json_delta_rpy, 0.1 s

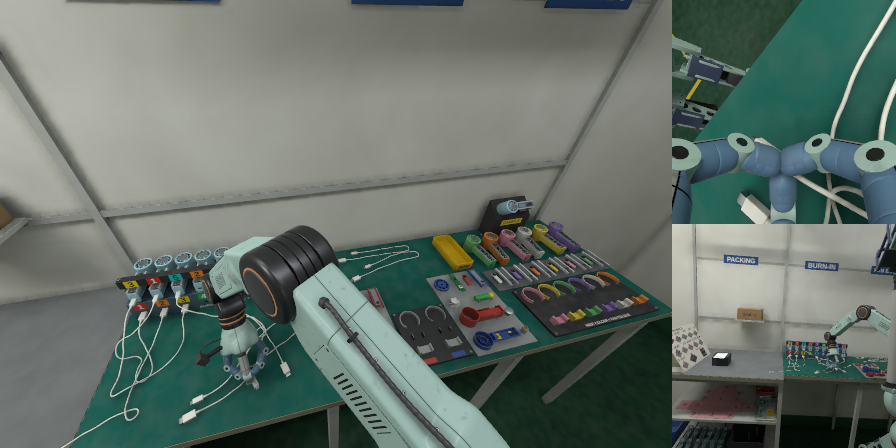R 411 219 36, -51 2 -86, 86 -4 -52, 2, tips 0 -10 130, 5 2 132, -10 5 132. Base. Camera 50 169 731, 71 -38 -59, -47 -88 0

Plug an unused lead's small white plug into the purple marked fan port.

{"arm": {"position": {"x": 0.2, "y": 0.2, "z": 0.8}, "grip": 0.00, "thumb": {"thumb_x": 0.0, "thumb_y": 1.1, "thumb_z": 1.1}}}
